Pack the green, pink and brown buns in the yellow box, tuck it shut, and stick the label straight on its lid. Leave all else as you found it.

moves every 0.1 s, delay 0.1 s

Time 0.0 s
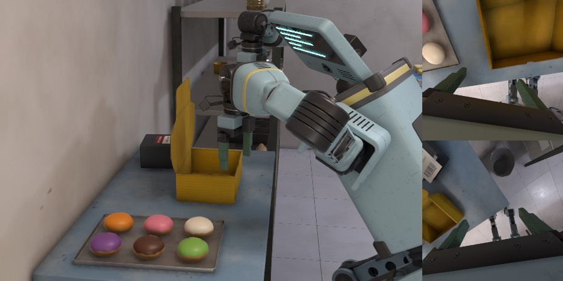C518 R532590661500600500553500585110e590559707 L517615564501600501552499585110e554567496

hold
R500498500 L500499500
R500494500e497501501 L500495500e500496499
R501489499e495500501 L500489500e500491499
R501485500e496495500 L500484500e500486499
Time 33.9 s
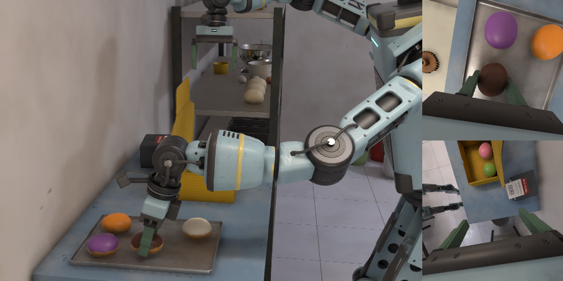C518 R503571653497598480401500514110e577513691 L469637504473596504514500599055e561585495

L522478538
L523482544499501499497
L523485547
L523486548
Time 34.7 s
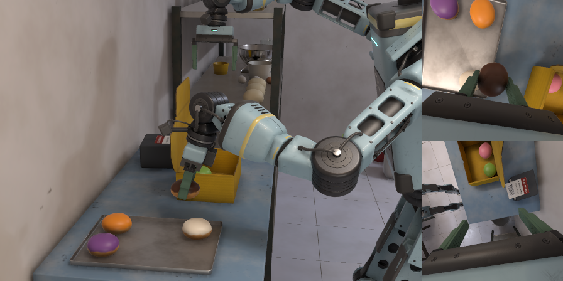C518 R503571654497598480401500514110e577514691 L489623543474596503514501599056e563591497

L523491548
L523492548500500500500
L523493547500500500497
L523495548e489500523
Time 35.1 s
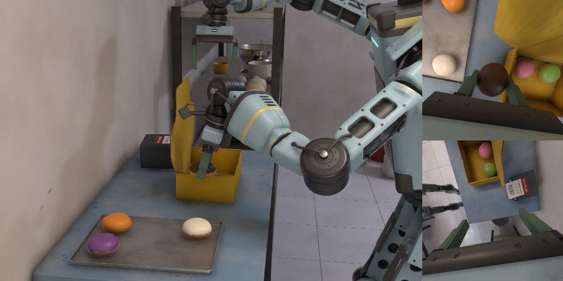C518 R503571654497598480401500514110e577514691 L499619564474596503514500599056e560595507

L523498548e485490518
L523500547e484485517
L523503546e486489522
L521506543e492499527
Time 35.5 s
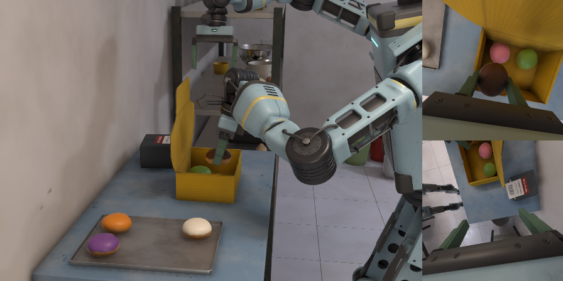C518 R503571654497598480401500514110e577513692 L510619588473596503514501599056e554590516

L513510531e497505523
L506511517
L502508506
hold
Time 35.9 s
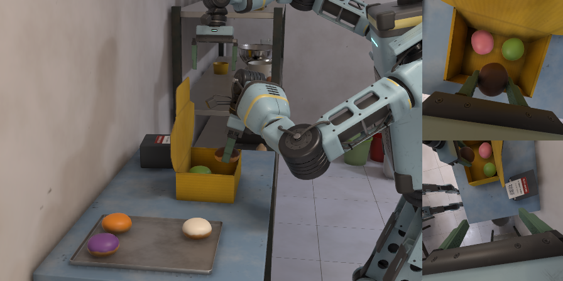C518 R503571654497598480401500514110e577514692 L513622594474596503514500599056e553592522

L499499500500500500500
hold
L499501500
L498509500
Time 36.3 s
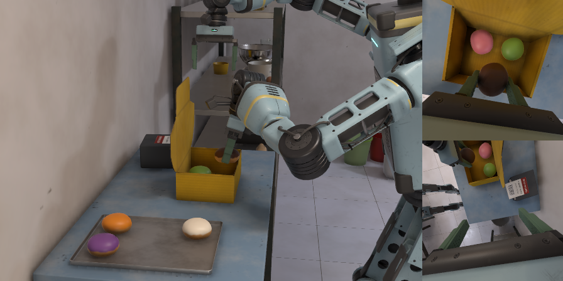C518 R503571654497598480401500514110e577514692 L513622595474596503514500599056e553592523

L496517500
L492526501
L490533502
L490536502
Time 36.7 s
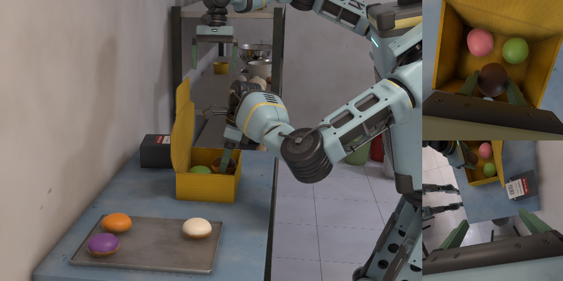C518 R503571654497598480401500514110e577514692 L510633595474596503514500599056e555596523

L491533501
L494523501
L497512501500500500517
L498507500
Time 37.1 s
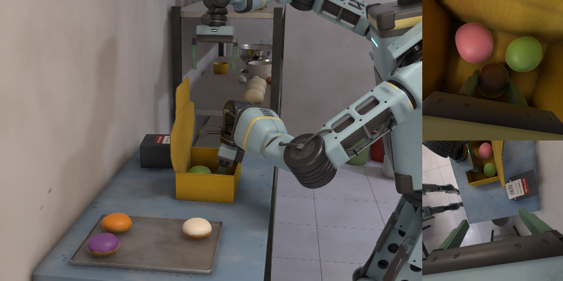C518 R503570654497598480401500514110e577513692 L507642596474596504514500599058e557598525

hold
hold
hold
L500507501
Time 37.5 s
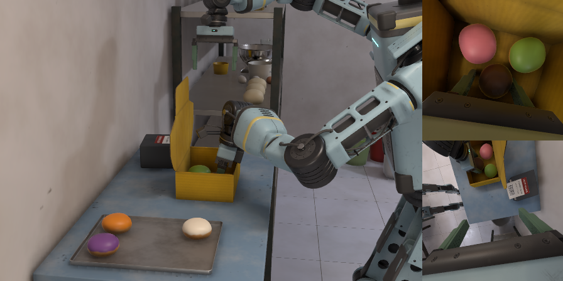C518 R503571653497598480401500514110e577514691 L507642595474596504514500599072e557598524

hold
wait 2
L502500501
L505491500
L507478500499501500500
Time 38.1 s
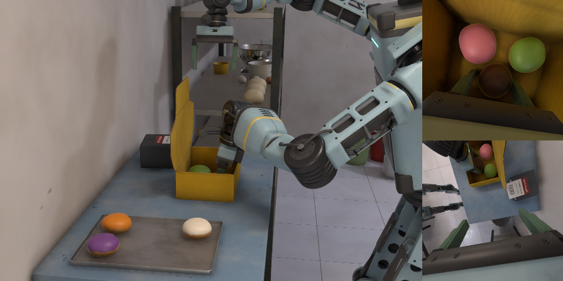C518 R503571654497598480401500514110e577514692 L508641596474597504514500599073e557598524

L507468499500504500500e493487494
L505469497499510500500
L501474494499515500500
L496475492499517499500
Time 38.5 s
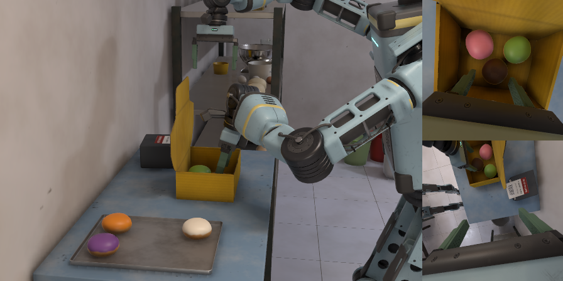C518 R503571654497598480401500514110e577514692 L509628594474596506528501596073e554593521

L493474489499517499500
L491473487500517499500
L489473486500518499460
L488472485499518499460
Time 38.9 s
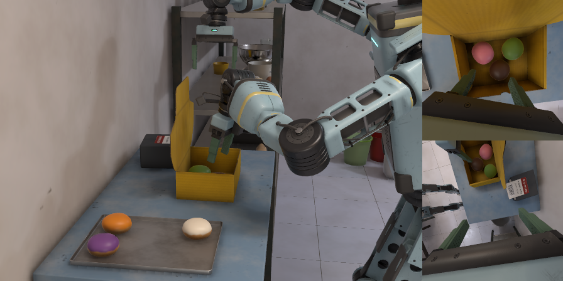C518 R503571654497598480401500514110e577514692 L506616589478597512552501585072e551585515

R499501500500500500460 L487472484499517499460
R498502497500500500460 L487472484500517499500
R496504494500500500460 L487472484500518499500
R494506492500500500460e493510495 L486473484500518500500
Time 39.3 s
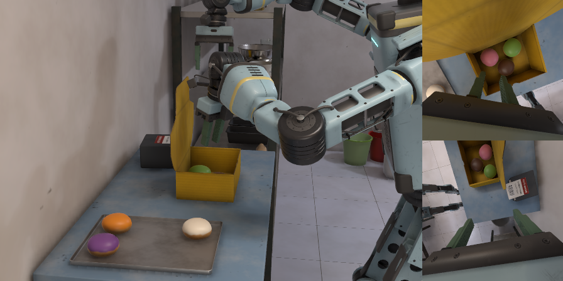C518 R502571652497598480401500514073e576514690 L500604582483597517573501568032e549577511

R492507490500500500460 L485474484499518500500
R489509487499500499473 L485476484499518500500
R487510483 L484477484500517500500
R486513481500500500500 L483480483500517499500
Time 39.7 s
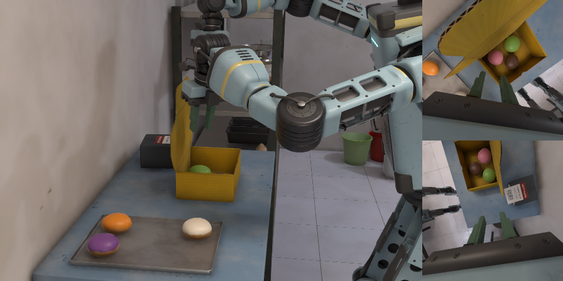C518 R498575647498598479401501514031e571520684 L493593574488597520589502546032e547569509

R485513480 L482482484499518499500
R485513481 L482485485499518500500
R485515482 L482489486499518500500
R486515482 L482492487499517500500
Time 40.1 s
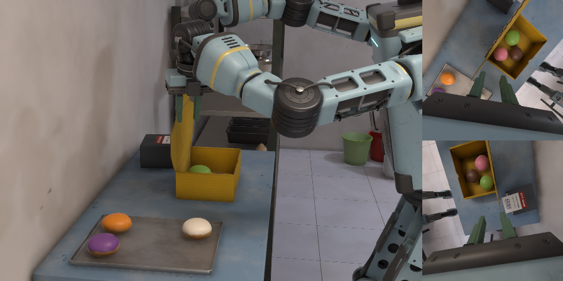C518 R491581638497598479401500514031e566527673 L485587567495598521598501520032e544562511

R487514483 L482495489500517500500
R490513488 L485498490500518500500
R494512491 L489501493499517500500
R497509494 L494504497499513501500
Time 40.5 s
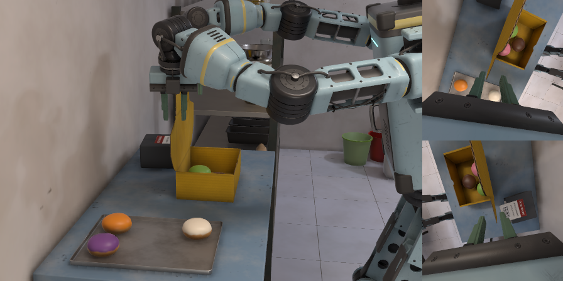C518 R487587632497598479401500514031e564535661 L479586563501598521600500494032e542557516

R498508497 L497507500499508501500
L499506501500504500500
L500502500
R500500500
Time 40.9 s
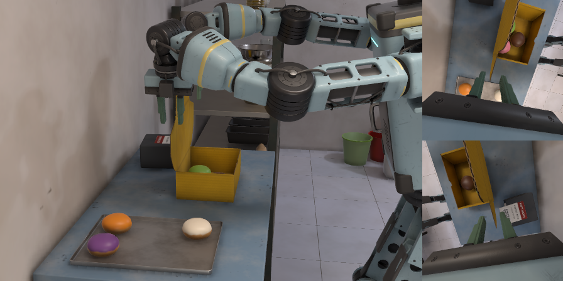C518 R486589632497598479401500514031e563537659 L478588563503598521599500486032e542557517

hold
R500502500 L500501501
R497506501500499500500 L501507504
R495512501 L501514507500499501500
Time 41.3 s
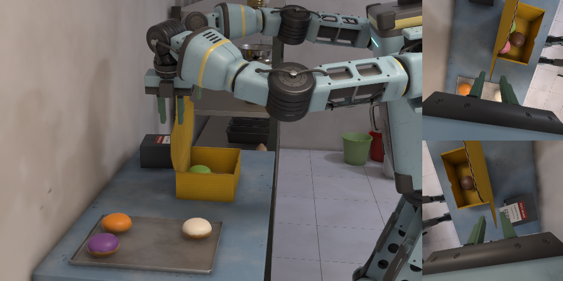C518 R486590632497598479401500513031e563538657 L478588564502598521599500486032e542558517

R496519497 L501521507
R498520495500500501500e500510496 L501523505e502509499
R499515496e500505502 L501517504e501505499
R500508500500500500476e500504500 L500509503500500500476
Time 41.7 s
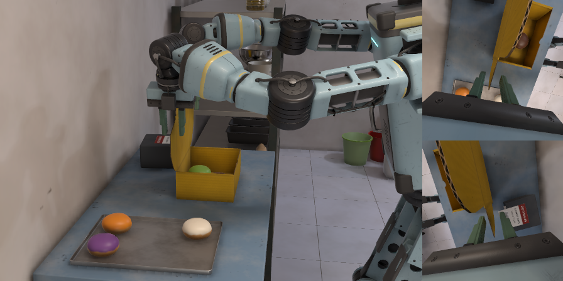C518 R485597631497598479401499513031e563544653 L478597566501598521599501487032e543562516

R500506499 L500506502
R500503499 L500503500
hold
L500501500
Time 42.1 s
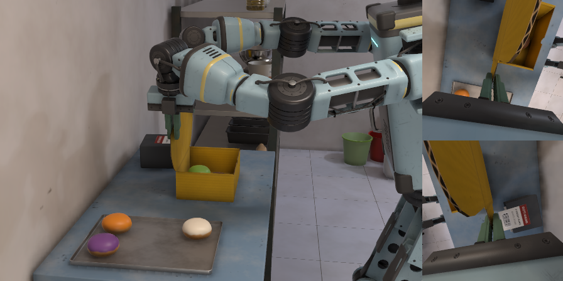C518 R485599630497598479401500512005e563545652 L479599567501598521599501487006e543563516

hold
hold
hold
hold
R501500500500505500500 L502500500500495500500
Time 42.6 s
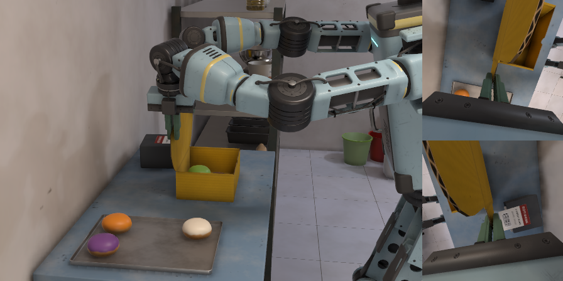C518 R485599630497598479401500513005e563545652 L479599567501598521599501487006e543563516

R502500499500510500504 L504500501500490500497
R505499499500515500504 L505500501500486500500
R506500497500518500497 L506500501500483500500
R506499497500519500500e504481519 L506500500500481500500
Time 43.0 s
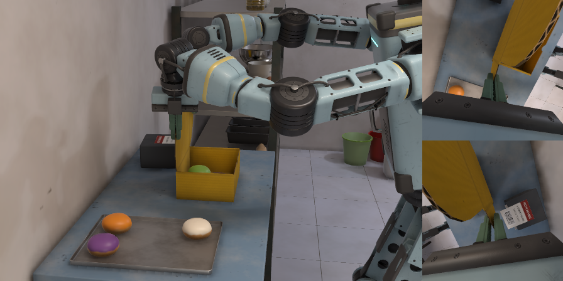C518 R487599630492598481406499533002e564538665 L481599567497598521600501507001e544565513

R506500497499519500500e504482513 L506500500500481500500
R506500497499519499500e504486510 L506500501500481500500
R506500497499519499500e503492510 L506501502500481500500
R506501496500519499500e502494508 L506502503500481500500
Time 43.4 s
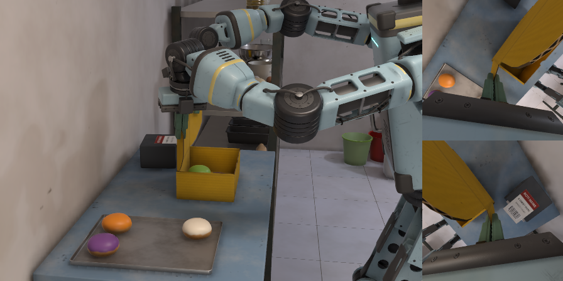C518 R489599629487598483419499559002e565531670 L483599567491598519593501536001e546568510

R505500495500519500500e502491503 L505501503500481500500
R505500494499519500500 L505501504500482500500
R505500493499519499500 L506501504500482500500
R504500493500519499500 L506501505500481500500
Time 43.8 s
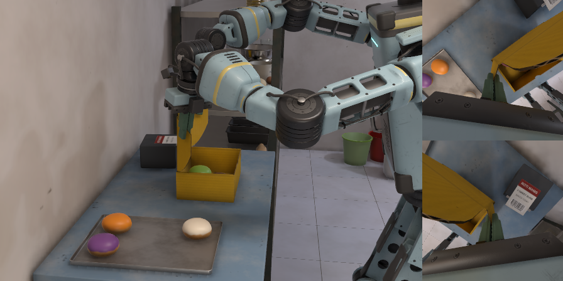C518 R491599627482598487439499580001e566527671 L486599569486598517579501561001e547570508

R505500493500519500500e501495497 L506501505500481500500
R505500492499518500500 L506501506500482501500
R504500492499518501500 L506502506500482501500
R505501491499518502500e501495496 L506502507501482502500
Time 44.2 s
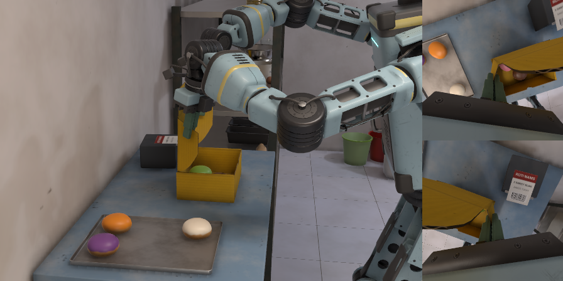C518 R493599625478597493465499594001e567524670 L488599570480597512558502581001e548572509

R505501490499518502500e501496496 L507503507501482503500
R505502490499518503500e500495494 L507503508501483503500
R505502490499518503500e501497496 L508503508502483503500
R507503489498516505500e501497498 L509505508502484505500
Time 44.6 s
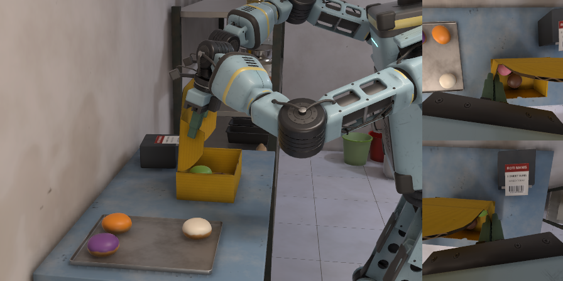C518 R495599622471596500493498600002e567522668 L491599572472596508532502595001e549575509

R509505489498515508500e502495500 L511507508503486508500
R512508489498513511500e502496502 L514509507503488511500
R514510489499510513500e502496501 L515511506503491513500
R515512490500506515500e501498500 L515513505503495514500
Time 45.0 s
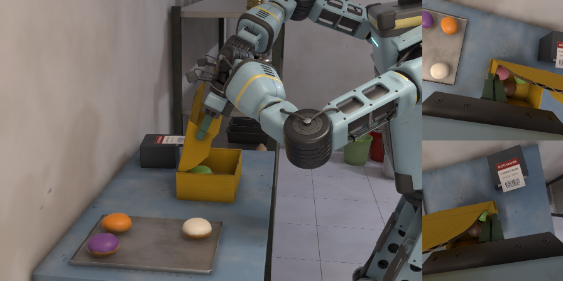C518 R500602620455589507516500599002e569518668 L496602573454588505511500599002e553581505

R516515491501502517500e498505503 L515515503502498516500
R516517492501500517496e495514503 L515517503502501517500
R515518493501499517500e494516499 L514518502501502517500
R513519493502498517500e493524498 L513519503500502517500
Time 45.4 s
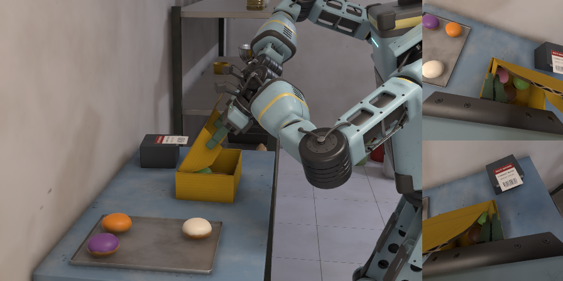C518 R506607619431572512520503598001e567522669 L502607573431572508507496600002e562589496

R512520493502498516508e491531498 L512520502500502517500
R511521493502498515500e491538499 L511520503500502517508
R510521493502498514500e492545501 L509521503500502517500
R508521495502498515500e495550501 L507520502500502518500
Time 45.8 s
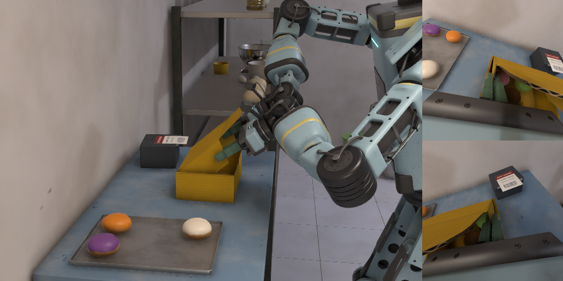C518 R510615618414550514518504598002e564538669 L506615573414550510509495599004e571596491

R507521495502498517500e498553500 L506520502500501518508
R506519495502498515500e501548499 L506518502500501515500
R506516495502499511532e503539498 L505514502500501512530
R504510496502499506500e503523499 L503509502500501507500
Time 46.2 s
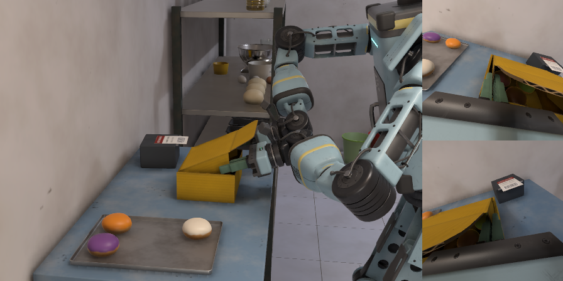C518 R513621616405527514516506599002e564558668 L509621573404527512511495599018e579602490

R502507500 L500508499499500502500
hold
hold
hold
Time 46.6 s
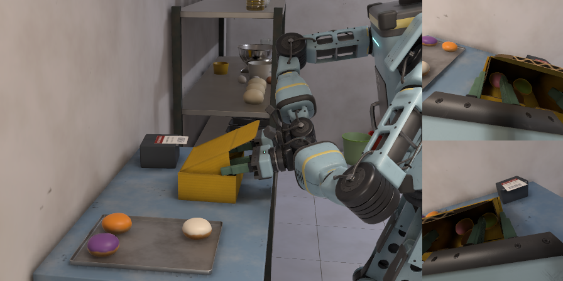C518 R513621614404524511513506599032e564559667 L510621574404523514513494599033e579602491

hold
hold
R500502509 L499502494
R502496510 L501496493
R506492510 L504492491
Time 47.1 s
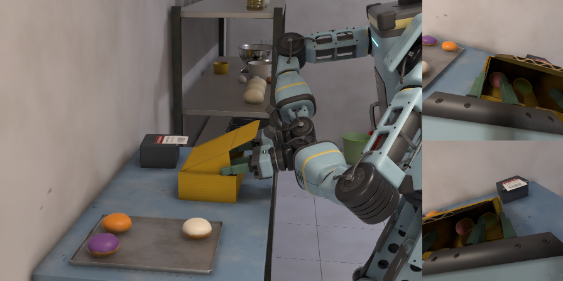C518 R514621614404526511513506599032e564559668 L510621575404525514513494599033e579602490

R507489510 L505490489
R505494510 L503495489
hold
L496501490
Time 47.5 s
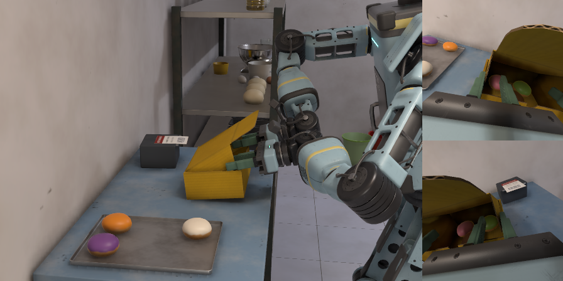C518 R517618614404526510512507599031e564557670 L513618574404525515514493599032e580601489

hold
hold
R496504511 L494504490
R493507511 L492507491
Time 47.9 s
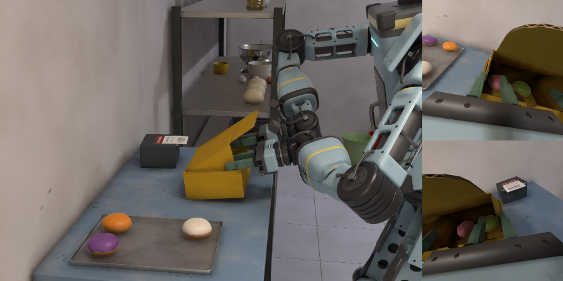C518 R516618614404526510512507599031e564557670 L512618574404525515514493599032e580601489

R492509511 L490510492
R492509509 L490510493
R494505495501501500500e501511497 L496506505
R497502490e501512496 L500503509
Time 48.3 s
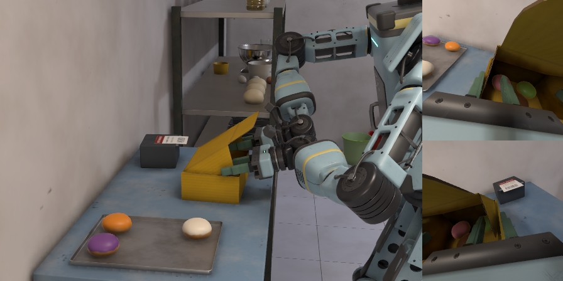C518 R513621616404526513515506599034e564560670 L509621573404525512511495599035e579602490

R499501494e501507497 L501502506
hold
L500502501
hold
hold
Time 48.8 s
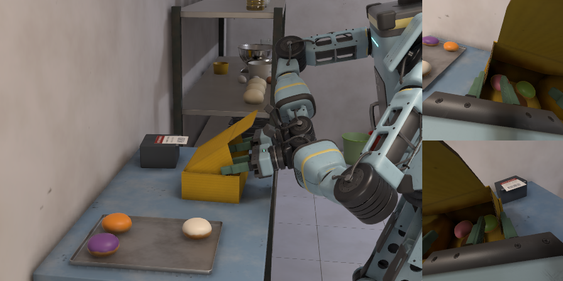C518 R513621614404526514515505599034e565562669 L510621575404525511511496599035e579603492

R500498500 L500499501
R500494500 L500495501e495496499
R502491501 L502491498
R505490504 L504490495
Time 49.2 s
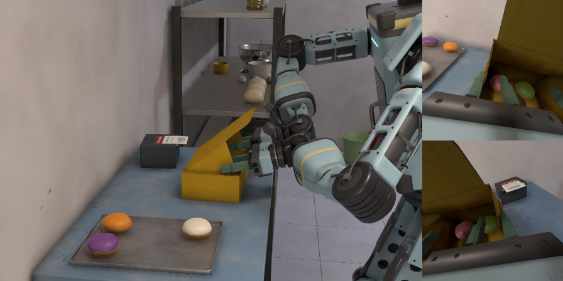C518 R513619614404526514515505599034e564561670 L510619575404525512511496599034e578602491

R507492505 L505492493
R507494506 L506495492
R505497504 L504498494
R502499502
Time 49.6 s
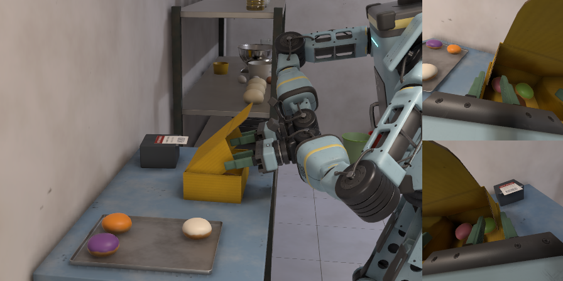C518 R516616616404526513515505599034e564559673 L512616572404525512511496599034e579600488

hold
hold
R506499499 L507498500
R512497498502499500500 L514497499499502499500
R511495498506495499500e499490499 L517496497496508497500
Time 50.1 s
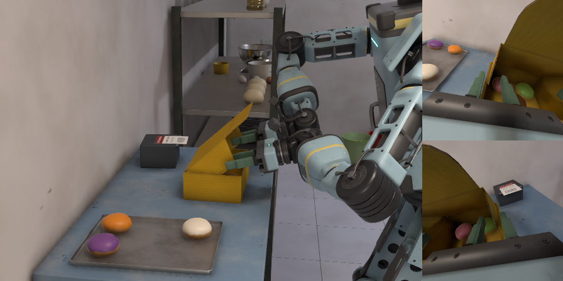C518 R518615616404526513515505599034e564559673 L514616571404525512511496599034e580600487

R507494499509491499500e498482502 L516494495494514496500
R504492499511489499500e499478504 L513493492493516496500
R504491500512488498500e500476506 L509493489493516495500
R505487501512488498500e501473508 L504491488493516495500
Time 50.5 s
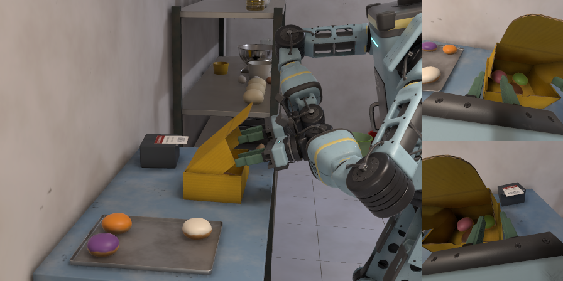C518 R521612616404526504501490600034e564549674 L520613569410533528531504595034e583587474

R506486502512488498500e503479514 L500492487493516495496
R505484502513488498500e505483519 L495491487493517495500
R505483503512489499497e507484522 L491491487493517494494
R506483503512488499500e508484523 L487492489493516494500
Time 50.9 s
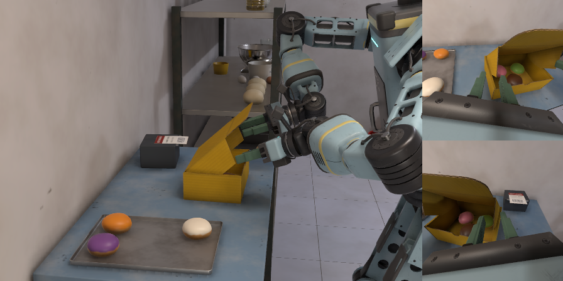C518 R523606617405530492483472594032e566541682 L520610563422543546555511583025e587569464

R506482503512488499500e509483522 L483493491494516495500
R506484503511489498500e509480517 L481495495495515495500
R506484502510490499500e508474511 L480494498495513496500
R506486501510491499495e509477509 L479496502495513496500e482486506
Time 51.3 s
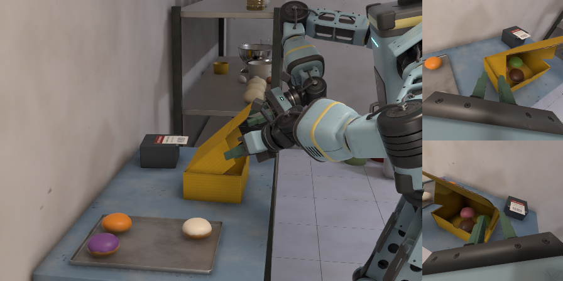C518 R526598618408534481467457584031e570532689 L512607560438553557573513567024e585561463

R506486501510491498500e510482513 L477498505495513496500e478486511
R506485501509491498500e511483514 L475497507494513496500
R507487500510490499500 L474501512493514495500
R508485497511489499500 L471500517494515496500
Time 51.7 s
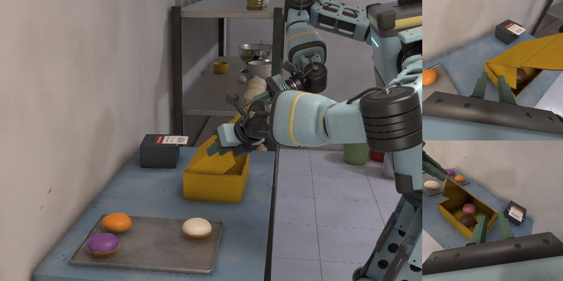C518 R529592618412539474455446571026e574523694 L501606562453562563585514550024e574556469

R508484494512488498500 L470501522494516496500
R508486491512488498500 L471504526493517495500
R508488486512488498500 L473506530493517495500
R507489481512489498500e508468478 L475508532493516496500e464503550
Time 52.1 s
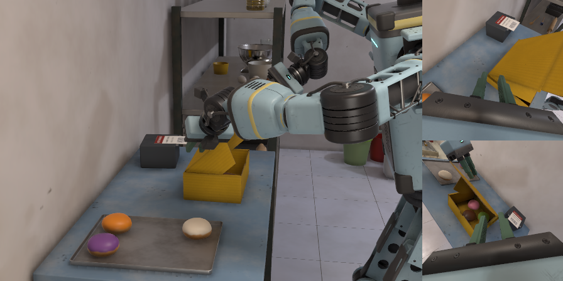C518 R533585615418546466443436551026e579510692 L488607572474571565596511526024e557559485

R504489473512489499500e506470470 L479512533493516496500
R503491467512488499500e506471464 L482513532493516496500
R500495463511489498500 L488518530492516496500
R496497462511490498500 L492519527493515496500
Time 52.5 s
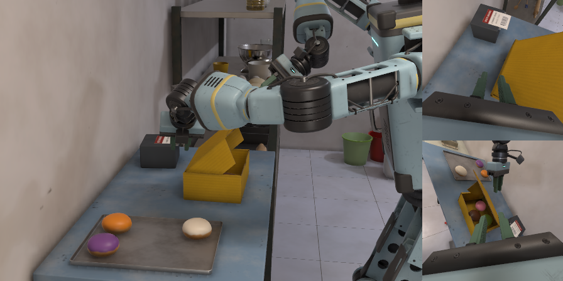C518 R534581603425555462434430528026e582498677 L480613587496579561600506500024e544561510

R494500470509491499500 L497517521495512497500
R493504482506494499500 L500516513496508498500
R495504493 L500510506
R498501498500499500500 L500503502499501500500
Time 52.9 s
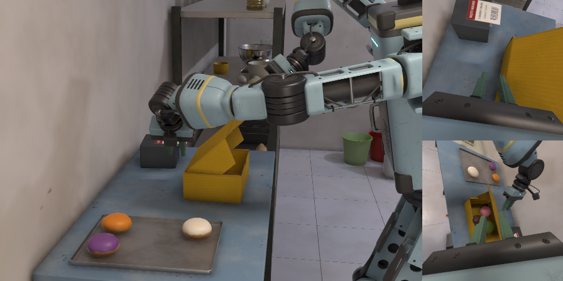C518 R532582591431561461431429512026e582495666 L479620595509583555599500483024e541563526

hold
hold
R495505498500500501500 L501506501
R488509495501500501481e493508491 L503511504
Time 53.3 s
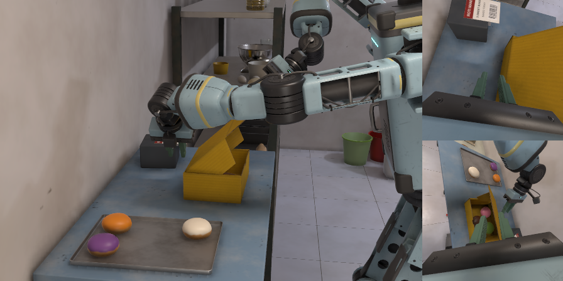C518 R531582591431560460431429512026e581496666 L479620595509583555599501483024e541563526

R484513492e491511487 L505515507
R484513491500500501500e490512491 L505513508
R488510493 L505511506
R493506496 L505509504
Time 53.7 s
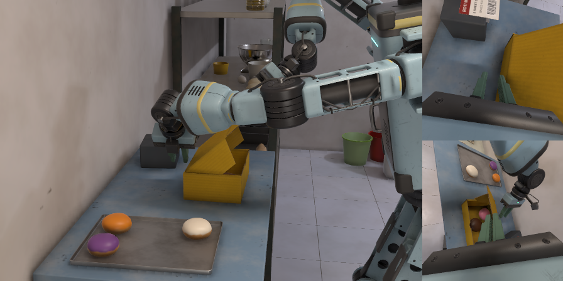C518 R525587588430560461432428511004e577501662 L482626598509583555599501483024e542566527

R497503498501500505500 L503503502
R501504500502500510500
R502504500502500515500 L501500500
R502503500503500518500 L501500500
